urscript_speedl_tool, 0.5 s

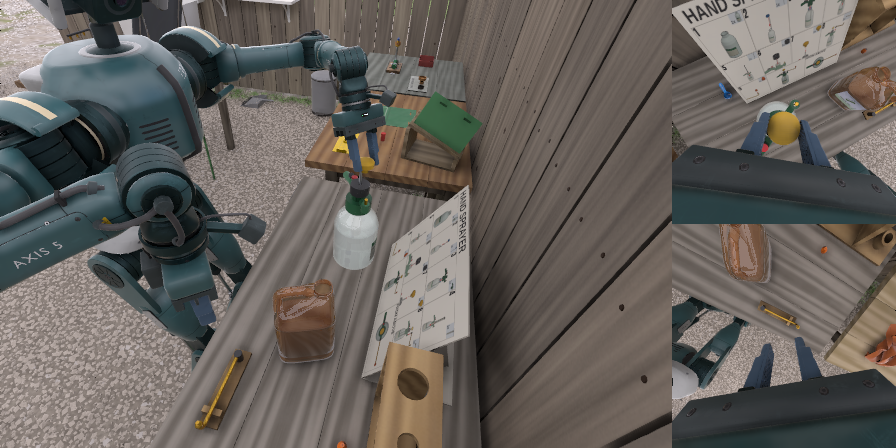R -171 408 271, -1 100 1, 43 1 -90, 31. L 82 420 665, 23 92 -33, -81 -1 -59, 40. Base. Camera 746, 2 68 74, 100 -3 0

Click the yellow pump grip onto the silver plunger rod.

speedl(in_tool([0.000, 0.000, 0.000, 0.00, 0.00, 0.00]), a=5) # right
rq_move(183) # right
speedl(in_tool([0.041, 0.000, 0.006, 0.00, 0.01, 0.00]), a=5) # left
rq_move(253) # left
set_base([0.000, 0.000, 0.000])
